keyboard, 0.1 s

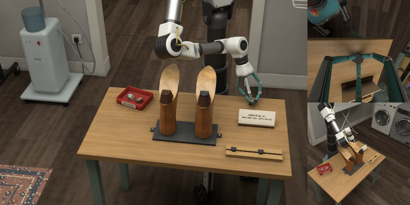R 428 1221 1651, 29 93 -23, 72 -37 -58, 26, tips 0 -17 198, 17 9 199, -18 10 199. Base. Camera 1244, -3 59 81, 100 4 0

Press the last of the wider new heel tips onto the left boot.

> r3 z9
